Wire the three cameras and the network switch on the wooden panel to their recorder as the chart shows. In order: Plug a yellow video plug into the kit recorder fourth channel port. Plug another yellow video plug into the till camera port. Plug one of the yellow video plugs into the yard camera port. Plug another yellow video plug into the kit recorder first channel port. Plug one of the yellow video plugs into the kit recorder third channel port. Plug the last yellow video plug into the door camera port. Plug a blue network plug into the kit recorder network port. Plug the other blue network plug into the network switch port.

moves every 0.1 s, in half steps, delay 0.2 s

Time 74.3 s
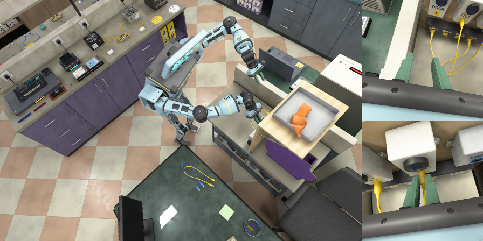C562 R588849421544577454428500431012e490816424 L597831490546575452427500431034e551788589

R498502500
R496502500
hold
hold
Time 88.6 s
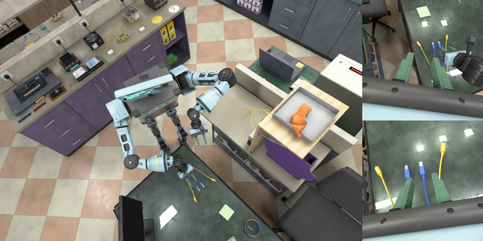C562 R469900333541574448422500438035e369850359 L491838380520574436405500470034e535781466

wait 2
R504506496500498500500
R510516490
R516526482500498500500
R518532476
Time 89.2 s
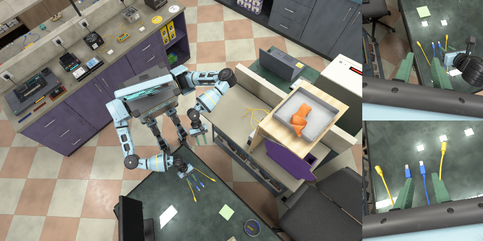C562 R469900332542574448422500437035e370850359 L491838380520574436405500470034e535781466

R518536476500498500500
R514536480
R510532488
R504526494
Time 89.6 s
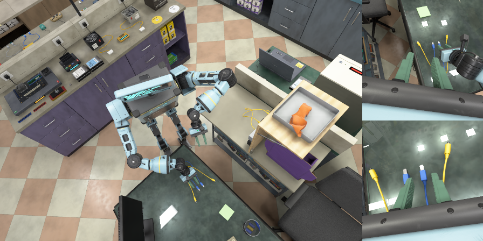C562 R473907328542574448423500436035e374852362 L491838380520574436405500470034e535781466

R502518498
R500514500
hold
hold
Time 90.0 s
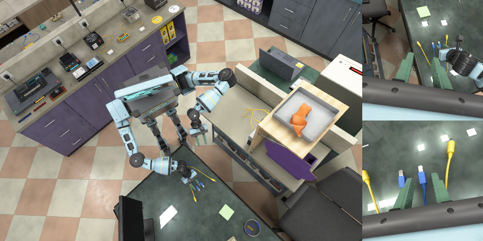C562 R474913326543574448423500436035e377854364 L491838380520574436405500470034e535781466

hold
R500500500500500500466
hold
hold
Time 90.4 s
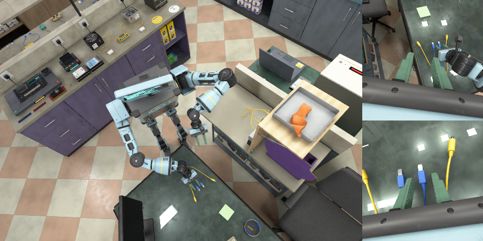C562 R474914326543574448423500436035e377855364 L491838380520574436405500470034e535781466

hold
hold
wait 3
R498490498
R496480498e494486488
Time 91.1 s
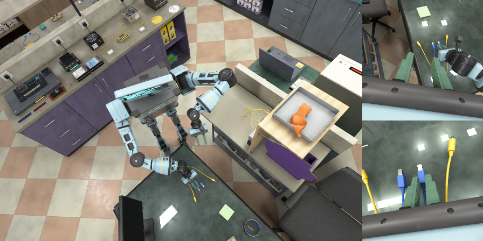C562 R474914326543574449423500436012e377855364 L491838380520574436405500470034e535781466

R490468494500504500500
R482464492500510500500
R464464483500520500500
R444476477500528500500
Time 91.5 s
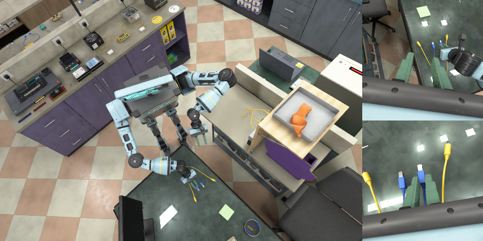C562 R473909325542574447422500438012e375853362 L491838380520574436405500470034e535781466

R432488475500534500500e466498491
R424498475500536500500e466502493
R420508477500536500500e466508497
R422518483500536500500e468514502
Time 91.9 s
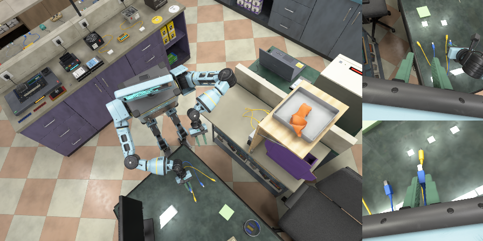C562 R460904321529574440410500456012e369852360 L491838380520574436405500470034e535781466

R434522489500530502500e476514504
R446528491500524502500e482514504
R468528496500516500500
R482528498500508500500
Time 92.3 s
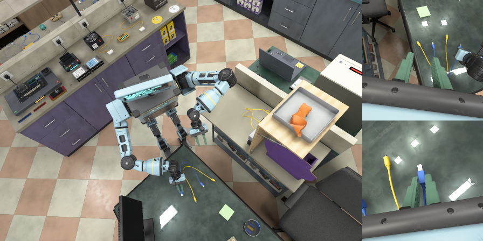C562 R446907317515574435403500477012e362854360 L491838380520574436405500470034e535781466

R492518500
R496512500500502500522
R498508500
hold
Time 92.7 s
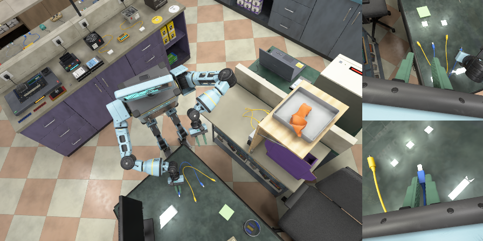C562 R441913317510574434401500485014e360856361 L491838380520574436405500470034e535781466

hold
R502498500
R502488500
R502478500
R506466498500498500500
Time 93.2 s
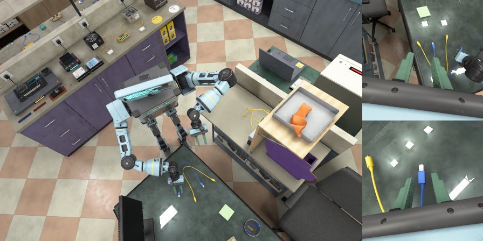C562 R441914317510574434401500486034e361857361 L491838380520574436405500470034e535781466

R516460498500496500500
R534460497500492500500
R550468495500488500500
R562478493500484500500e542480497
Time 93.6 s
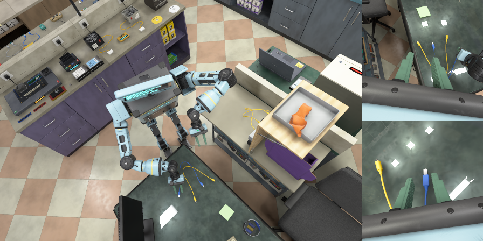C562 R443907317511574434401500484034e361854360 L491838380520574436405500470034e535781466

R572484495500480500500
R568490495500480500500
R560492495500484500500
R544494497500488500500
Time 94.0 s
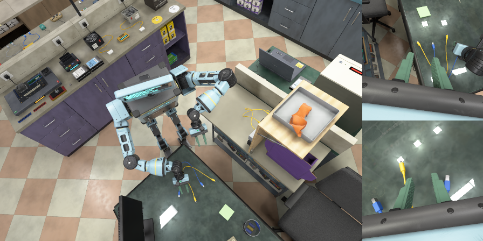C562 R456901315518574436404500473034e370851360 L491838380520574436405500470034e535781466

R528494498500492500500
R512498498
hold
hold
